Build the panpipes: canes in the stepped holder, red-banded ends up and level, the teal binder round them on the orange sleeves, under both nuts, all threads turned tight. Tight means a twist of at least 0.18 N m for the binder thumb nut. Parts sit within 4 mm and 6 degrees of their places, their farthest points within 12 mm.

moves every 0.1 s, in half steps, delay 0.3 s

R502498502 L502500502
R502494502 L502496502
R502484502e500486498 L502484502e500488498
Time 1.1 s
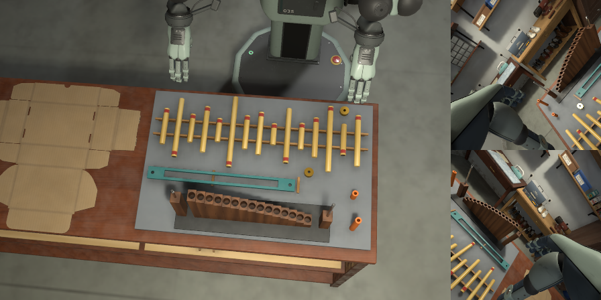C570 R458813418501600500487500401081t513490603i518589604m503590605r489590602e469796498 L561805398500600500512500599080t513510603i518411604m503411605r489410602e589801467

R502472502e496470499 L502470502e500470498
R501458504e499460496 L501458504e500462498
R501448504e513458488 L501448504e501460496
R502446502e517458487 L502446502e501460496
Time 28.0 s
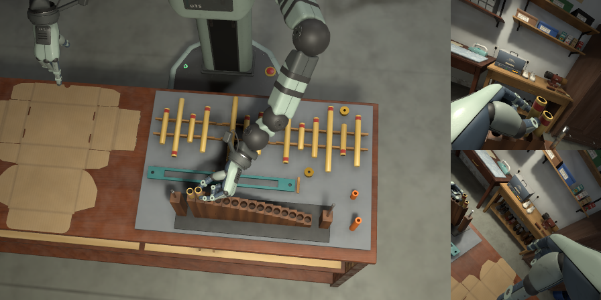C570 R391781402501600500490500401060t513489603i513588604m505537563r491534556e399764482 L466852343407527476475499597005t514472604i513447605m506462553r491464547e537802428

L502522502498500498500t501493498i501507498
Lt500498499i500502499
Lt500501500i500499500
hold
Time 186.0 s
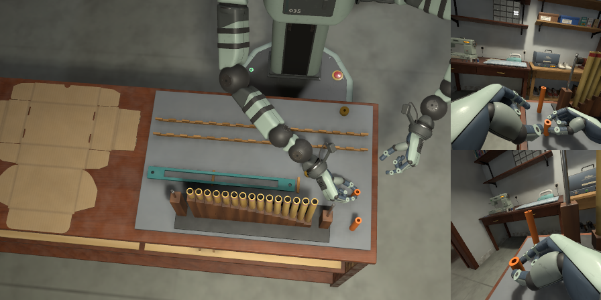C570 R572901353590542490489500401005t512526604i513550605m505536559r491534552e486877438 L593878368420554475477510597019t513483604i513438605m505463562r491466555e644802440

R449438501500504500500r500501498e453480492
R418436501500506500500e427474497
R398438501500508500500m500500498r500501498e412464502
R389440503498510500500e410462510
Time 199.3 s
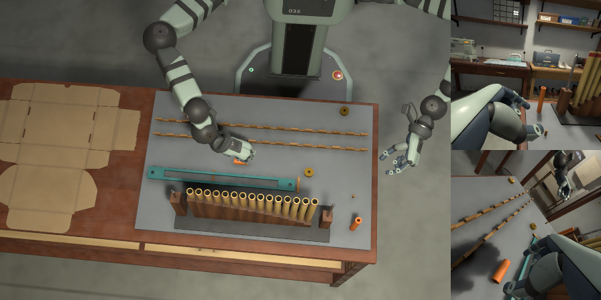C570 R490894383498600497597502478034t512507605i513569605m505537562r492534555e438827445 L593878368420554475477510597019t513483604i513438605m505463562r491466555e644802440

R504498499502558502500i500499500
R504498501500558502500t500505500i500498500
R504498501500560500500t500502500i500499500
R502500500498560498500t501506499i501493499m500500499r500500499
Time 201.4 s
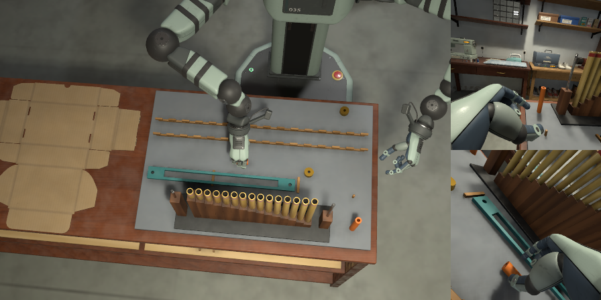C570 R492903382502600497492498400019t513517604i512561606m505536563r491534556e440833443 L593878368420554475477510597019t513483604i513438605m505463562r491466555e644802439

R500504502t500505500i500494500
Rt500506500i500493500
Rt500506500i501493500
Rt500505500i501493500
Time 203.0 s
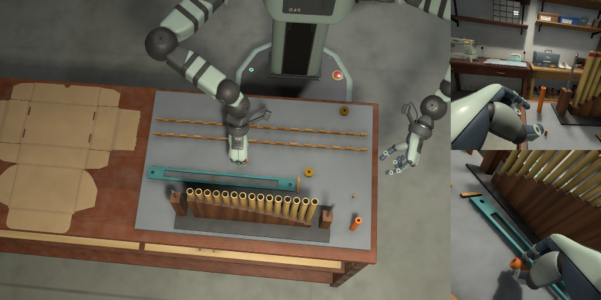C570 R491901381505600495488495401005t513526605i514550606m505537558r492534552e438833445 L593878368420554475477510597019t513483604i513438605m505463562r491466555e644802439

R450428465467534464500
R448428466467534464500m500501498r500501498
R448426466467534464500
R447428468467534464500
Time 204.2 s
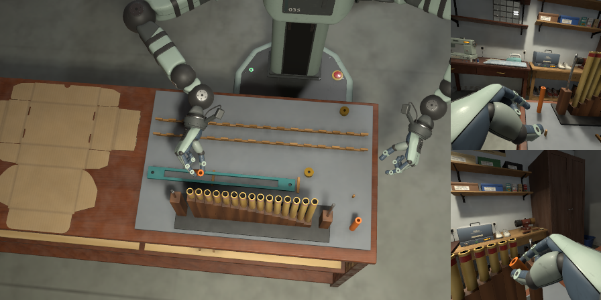C570 R460854358534544417415477453006t513526605i514550606m505538553r491536547e423834467 L593878368420554475477510597019t513483604i513438605m505463562r491466555e644802439

R465472472470524469500
R479494473480514479500
R491508476490506490500
R497508487
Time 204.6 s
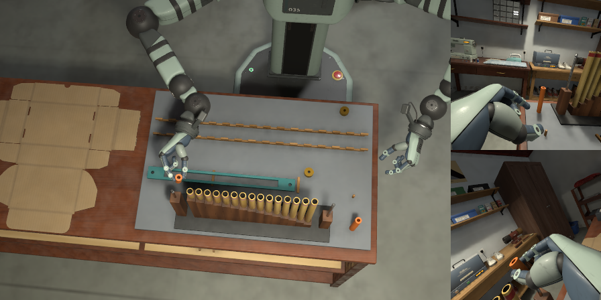C570 R449842351521512403403493478006t513526605i514550606m505538553r491536547e425837462 L593878368420554475477510597019t513483604i513438605m505463562r491466555e644802439

R500502498498500500500
Rt502510497
hold
hold
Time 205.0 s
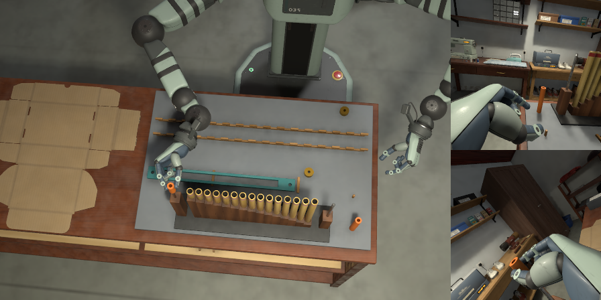C570 R445842345515500401401501485006t513526605i514550606m505538553r491536547e428838457 L593878368420554475477510597019t513483604i513438605m505463562r491466555e644802439

R497502504498500498500
R495506505
R495508505498502498500
R497508505498500498500
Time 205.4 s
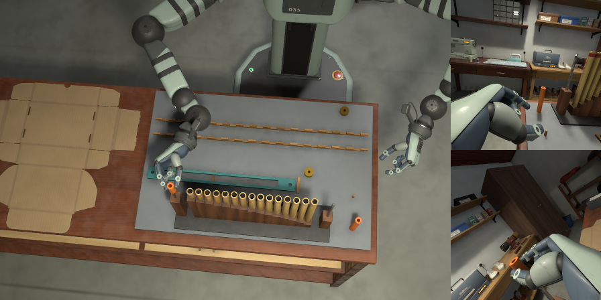C570 R445842345515500401401501485006t514526605i514550606m505538553r491536547e428838457 L593878368420554475477510597019t513483604i513438605m505463562r491466555e644802439

R499508504
R499508504
R502510502
R502512502
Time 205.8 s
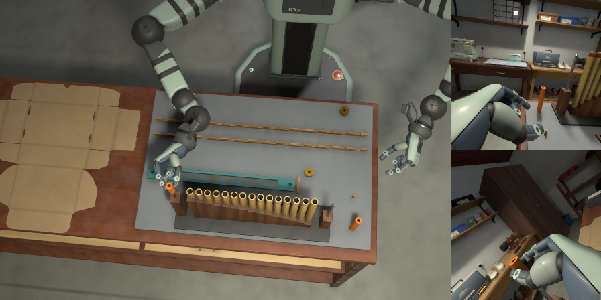C570 R444844346515498401401503485006t514526605i514550606m505538553r491536547e428839457 L593878368420554475477510597019t513483604i513438605m505463562r491466555e644802439

hold
hold
hold
R500520502500500502500 L492496488501504496500
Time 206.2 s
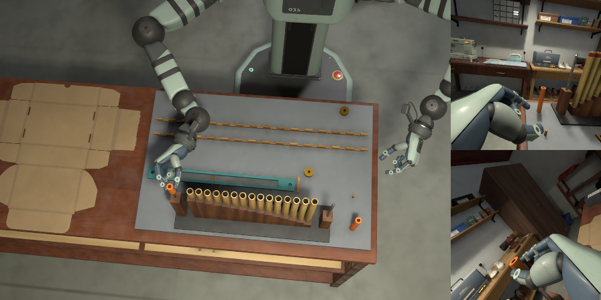C570 R444846346515498401401503485006t514526605i514550606m505538553r491536547e428840457 L593878368420554475477510597019t513483604i513438605m505463562r491466555e644802439

R500544502499500504500 L484494470502510490500
R500552500499500504500 L474494448504516480500
R500552500 L464492427503520474500
R500542502500502502500 L453486412505522468500
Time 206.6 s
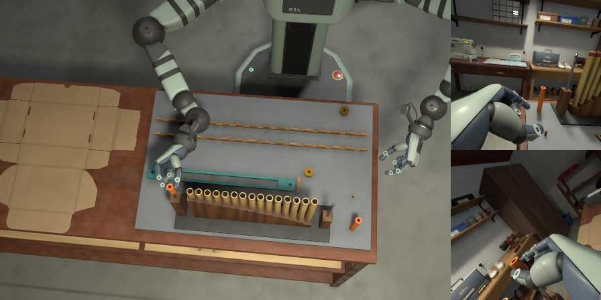C570 R444848346515498401401502485006t514526605i514550606m505538553r491536547e429840457 L592878367420555476478510597019t513483604i513438605m505463562r491466555e643801439

R499530504t500507498i501492497 L446484405508522463500
R499514504500500500500t500502499i500497499 L446482409508518461500
Rt500499500i500501500 L446484417506514462500
L453490433505512464500
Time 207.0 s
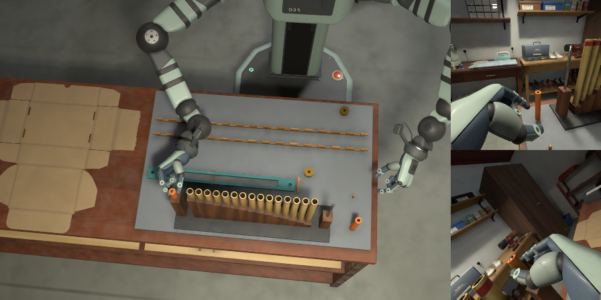C570 R444859346515499401401500485005t514526605i514550606m505538553r491536547e431843454 L585877352429570490494509599019t513483604i513438605m505463562r491466555e629798430

Ri500501500 L466502450506508471500
Rt500499500i500501500 L481518474504504482500
Rt500497500i500503500 L495528493
Rt500493500i500508500m500499502r500499502 L504518503
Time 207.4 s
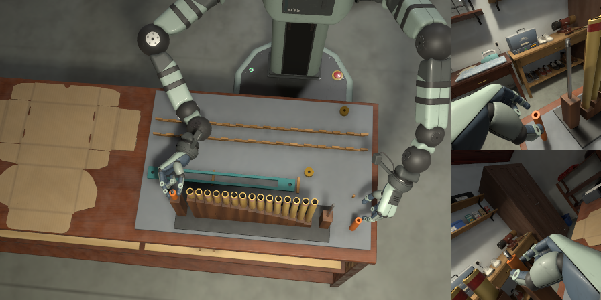C570 R444861346515499401401500485008t514524605i513551606m505538553r491536547e431844454 L575875334451587502508502600019t513483604i513438605m505463562r491466555e609802420

Rt499494500m500500504r500498505
Rt499498500i499504500m500498506r500498506
Rt499501500m500499506r500499505
Rt499502500m500500505r500500504 L502500502
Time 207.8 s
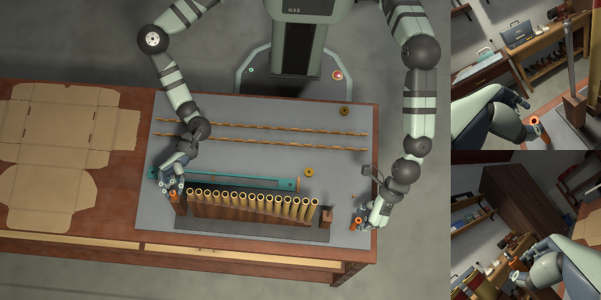C570 R444861346515499401401500485012t514521605i513555606m505537553r492536547e431844454 L572879330458591505510499599019t513483604i513438605m505463562r491466555e604807418

R503498505i500500499m500500502
R500494520t500498500i500503499m500500502
R494488538500498502500m500500502r500500501
R488486547507494508500t500498500e471490543
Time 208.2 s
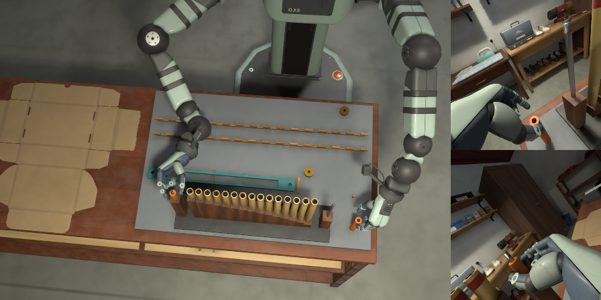C570 R444861346515499401401500485016t513519605i513559606m505536560r492534554e431844454 L572879330458591505510499599019t513483604i513438605m505463562r491466555e604807418

R483486550515486517500
R477488552523478527500
R472492555530474533500
R471494559533472536500
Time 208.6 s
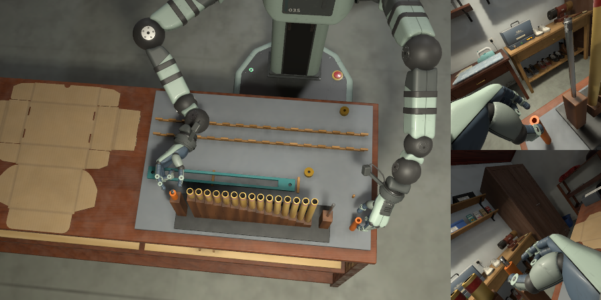C570 R443859352517501401401498483019t513517605i513562605m506536562r492534555e427842460 L573879330458591505510500599019t513483604i513438605m505463562r491466555e604807418

R471494561533470536500
R472494564533472536500
R472494566534474534500
R474494564533476529500
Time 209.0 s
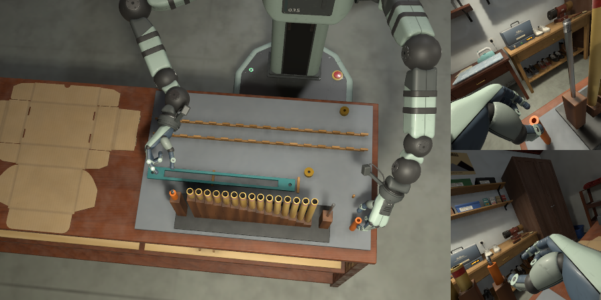C570 R437858364531527409409481463019t513517605i513562605m505536562r492534555e418835480 L572879330458591505510500599019t513483604i513438605m505463562r491466555e604807418

R477496559529478527500
R485498544521484519500
R492498529514490511500
R497496514
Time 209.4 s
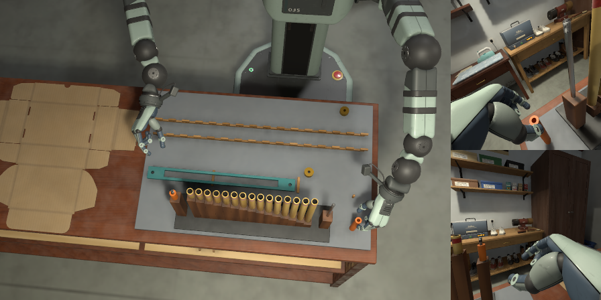C570 R431858379538556426424473441019t513517605i513562605m505536562r492534555e416832498 L572879330458591505510499599019t513483604i513438605m505463562r491466555e604807418

R501498504504498503500
hold
L502498502
hold
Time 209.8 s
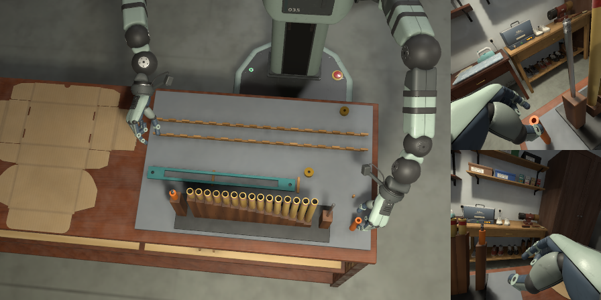C570 R429858386538567437432473431019t513517605i513562605m505536562r492534555e416832503 L572879330458591505510499599019t513483604i513438605m505463562r491466555e604807418

hold
hold
R504496501
hold
R504498503
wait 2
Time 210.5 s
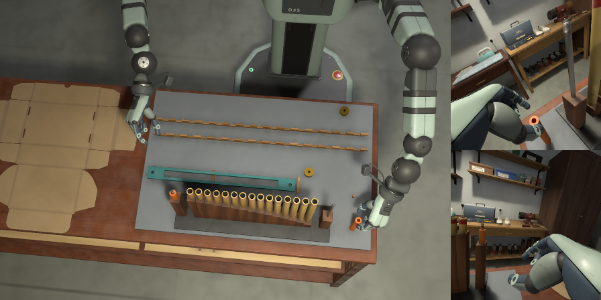C570 R429858386537568437433473431019t513517605i513562605m505536562r492534555e416832503 L572879330458591505510500599019t513483604i513438605m505463562r491466555e604807418

L506512501
L508526500498500500500
L506532501
L504528503t500498500
L502516502t500495500i500504500
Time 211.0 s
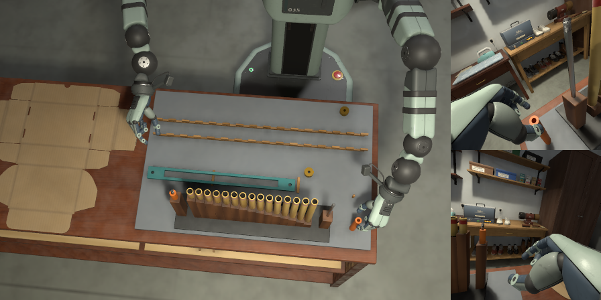C570 R429858386537568437433473431019t513517605i513562605m505536562r492534555e416832503 L573880330458591505510499599019t513483604i513438605m505463562r491466555e604808417

Lt500495500
Lt500495500
Lt500496500i500504500
Lt500496500
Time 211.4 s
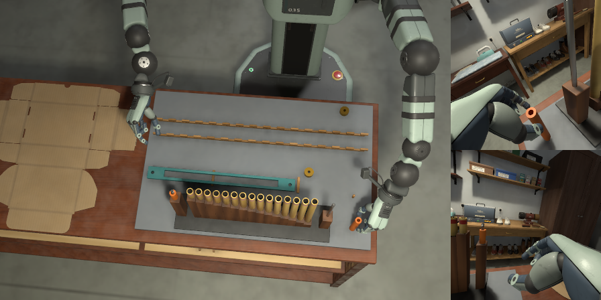C570 R429858386537568437433473431019t513517605i513562605m505536562r492534555e416832503 L573886330458591504510500599017t513481605i513439605m505463562r491466555e604812416

Lt500496500i500504500
Lt500496500i500504500
Lt500496500i500504500
Lt500499500i500501500
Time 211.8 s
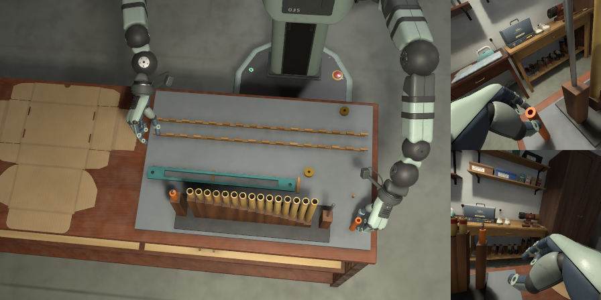C570 R429858386537568437433473431019t513517605i513562605m505536562r492534555e416832503 L573886330458591504510500599010t513476605i513443605m505463562r491466555e604812416

Lt500495498i500504499m500500499r500500499
Lt500494498i501505498m500500497r500500498
L504496503t500493498i501507498
L504484503m500500497r500500498
L502468502t500499500i500500501m500500497r500500498
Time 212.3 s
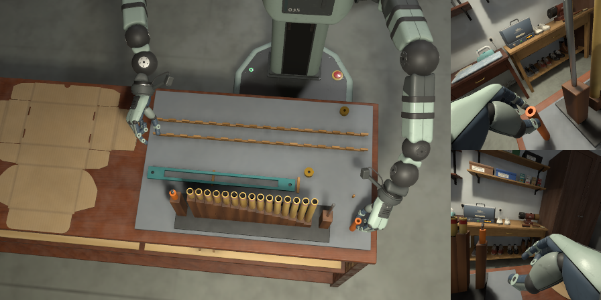C570 R429858386537568437433473431019t513517605i513562605m505536562r492534555e416832503 L573886330458591504510500599006t513473605i513446605m505463562r491466555e604812416

L502454502
L502446502t500504502i499496502m500501505r500500503
L501440504t500500501i500500501
L497432505502502498500t500498501i500504500
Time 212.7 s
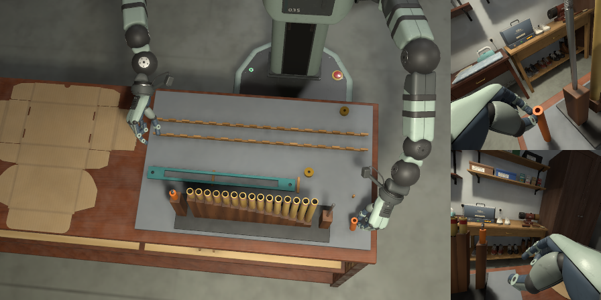C570 R429858386537568437433473431019t513517605i513562605m505536562r492534555e416832503 L573883330458591504510500599000t513467603i514452604m506463558r492466552e604810417

L488414508t500496500i501506500
L486426509502500498500t500496500i501506500
L494464507t500496500i501505500
Lt500498499i500503499
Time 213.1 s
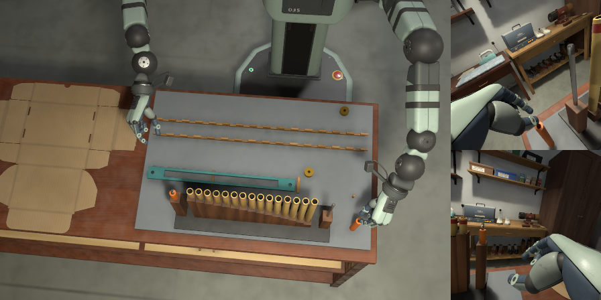C570 R429858386537568437433473431019t513517605i513562605m505536562r492534555e416832503 L573870330459591505511500599000t513468604i513450606m506464562r492466555e604802420

Lt500493498i501508497m500500498r500500499
Lt500490497i501511496m500500497r500500497
Lt500493498i500505498
L501496504t500497499i500499500m500500498
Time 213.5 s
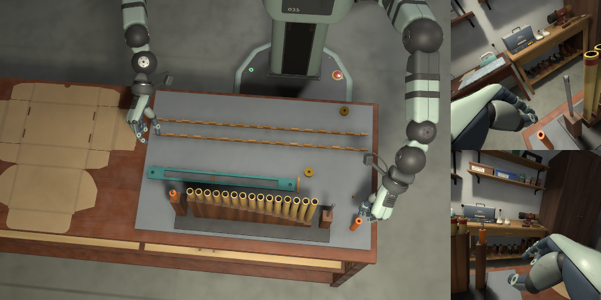C570 R429858386537568437433473431019t513517605i513562605m505536562r492534555e416832503 L571860331460591506510498599000t513465605i514455606m506464563r491466555e603797422

Lt501497499m500499500r500499500
Lt501497499m500500501r500500502
Lm500500502
hold
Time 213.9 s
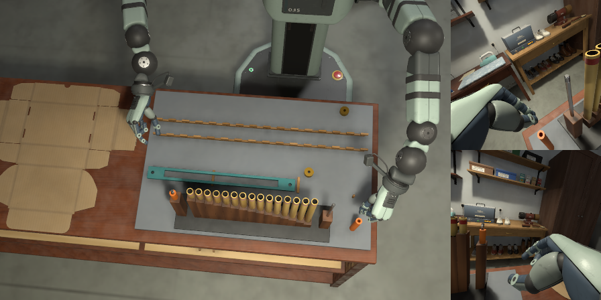C570 R429858386537568437433473431019t513517605i513562605m505536562r492534555e416832503 L571860331460591506510498599000t512467605i514459605m506464560r492466553e603797422

Lt500496499r500500501
hold
hold
hold
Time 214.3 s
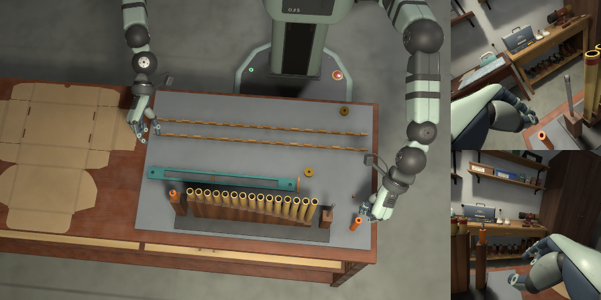C570 R429858386537568437433473431019t513517605i513562605m505536562r492534555e416832503 L571860331460591506510498599000t512467605i514458605m506464561r492466554e603797422

Lm500500501
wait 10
Lt501496498i501501499m500500499
Lr500500499
Li501500500
Li500500499
Lt500495499m500500499
Li500501499r500500499
Lm500500498
Lt500496499i500499500m500500499
Lt500497499
Lm500500501r500500501
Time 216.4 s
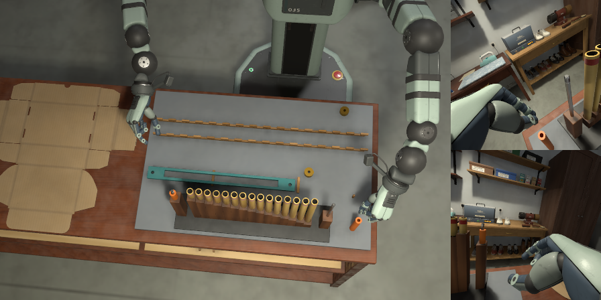C570 R429858386537568437433473431019t513517605i513562605m505536562r492534555e416832503 L571860331460591506510498599000t512467605i515459605m506464560r492466553e603797422

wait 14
Lt500496499
hold
hold
hold
hold
Lr500500499
hold
Lt501495498i501501499m500500499
hold
Lt500496498i500500499r500499499
Lt500497499
Lt500496499
Li500500499
hold
Lt500496499i500499500
Lt500497499i500499500r500501501
hold
hold
hold
hold
hold
hold
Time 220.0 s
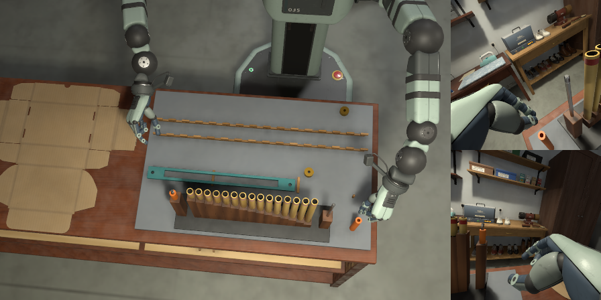C570 R429858386537568437433473431019t513517605i513562605m505536562r492534555e416832503 L571860331460591506510498599000t511467604i515458605m506464560r492466553e603797422

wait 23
L508520500i501498500
L513546497498500502500t501503499i500492501m500500501
L515566495t500513500i498482502m500500502r500500502
L517574497497500504500t500519500i499482501
L511564498t500516500i498481500m500500502
L504544501t500508500i498487499
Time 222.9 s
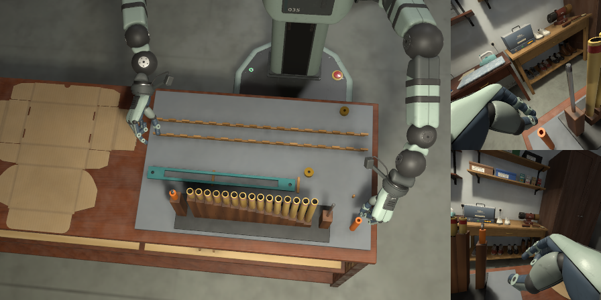C570 R429858386537568437433473431019t513517605i513562605m505536562r492534555e416832503 L572867330459591505511499599000t512468604i516456606m506464560r492466553e603800421

L502520502t501502500i499495499
hold
Lt501499500i500502499
hold
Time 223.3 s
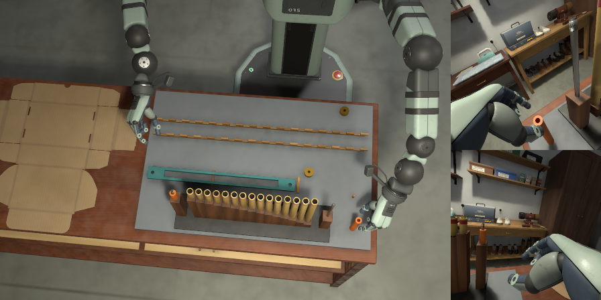C570 R429858386537568437433473431019t513517605i513562605m505536562r492534555e416832503 L574880330458591504511500599023t512485604i513436607m506464562r492466555e605808417

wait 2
L501512504t500499500i499501499
L499526506
L499532504i500501500
L499526504500498498500t500499500i500501500
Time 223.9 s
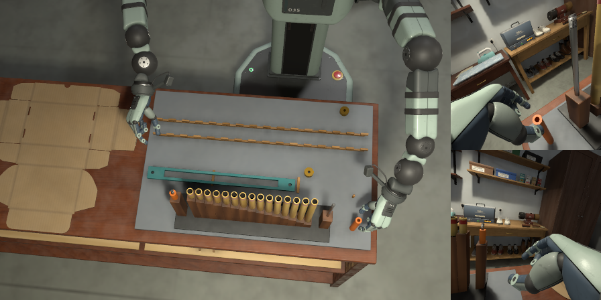C570 R429858386537568437433473431019t513517605i513562605m505536562r492534555e416832503 L574880330458591504511500599021t513484604i513437606m506464562r492466555e605808417

L501514504t500496500i500504500
L502504502500500500500i500505500
Lt500496500
L502498502t500496500i500504500
